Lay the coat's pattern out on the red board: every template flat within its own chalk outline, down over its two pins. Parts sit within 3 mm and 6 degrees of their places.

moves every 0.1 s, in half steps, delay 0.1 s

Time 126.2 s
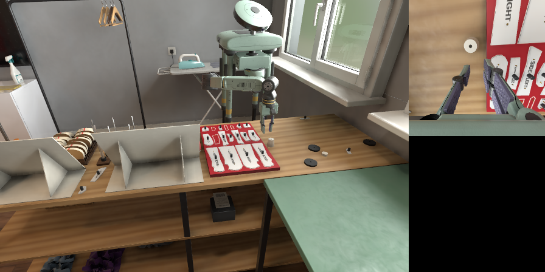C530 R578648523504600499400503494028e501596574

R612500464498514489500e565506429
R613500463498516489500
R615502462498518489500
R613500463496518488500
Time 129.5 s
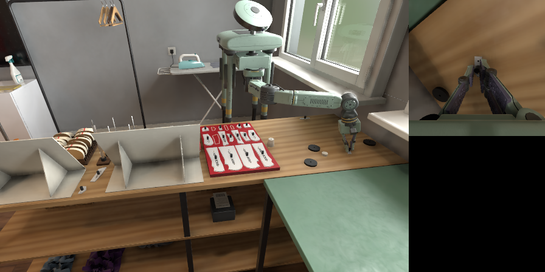C530 R673661494524597493407525526010e577604536

hold
R497492499
R493478500
R474456508
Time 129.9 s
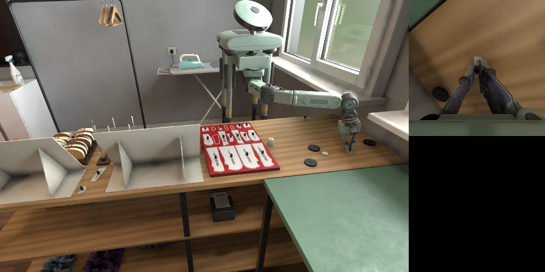C530 R673661494524597493407525526009e577604537

R446436520
R419436534501498502500e416468509
R406458543502496503500e403480514
R399482548502496503500
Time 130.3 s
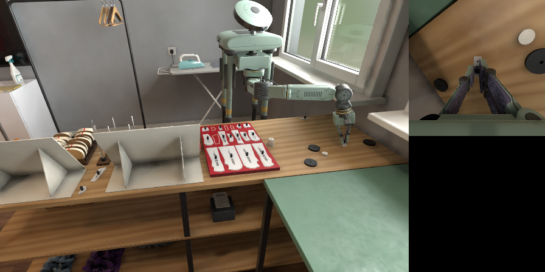C530 R663650498524597492407525526009e566598538

R394492551501494504500
R394498554502492506500
R395502555502492506500
R397502554503492508500
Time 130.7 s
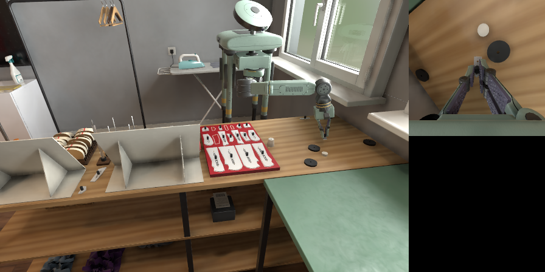C530 R642647508522597493405523522009e544595543

R394500554503490508500
R394500554503488508500
R394502554503488508500
R392502555502486511500e418506561
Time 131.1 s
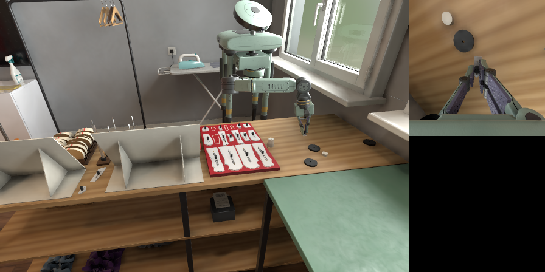C530 R623647517518598494403519517009e525594552

R394500554502484511500e425508564
R394502554502484511500e427508570
R394500554502486511500e430504578
R392500555502486511500e431510584
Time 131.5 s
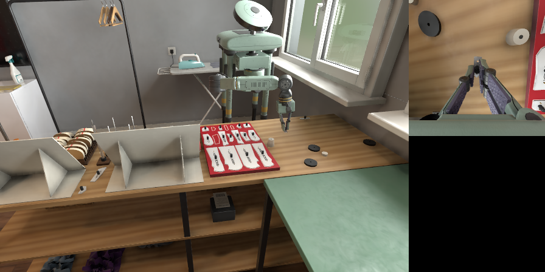C530 R599647529512599496401512506009e508595566

R394500554504486509500
R393502557503488508500
R393502557503490508500
R394500554503490508500
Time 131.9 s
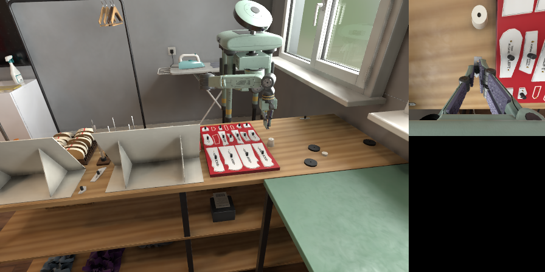C530 R579647539507600497400507497009e494598585

R394500554505490507500
R394500554503492505500
R395500553503494505500e478498630
R400502552501494504500e490488633
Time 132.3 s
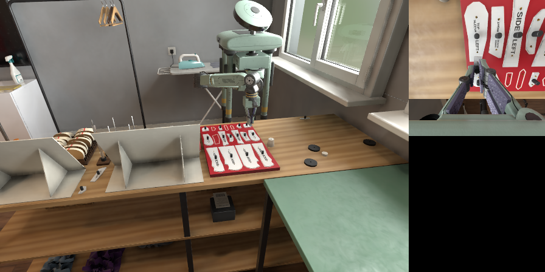C530 R555648551503600499401503490009e484603608

R411500547501496504500e501480621
R428510537e507486595
R451524524501498502500e506500561
R473530514501498502500
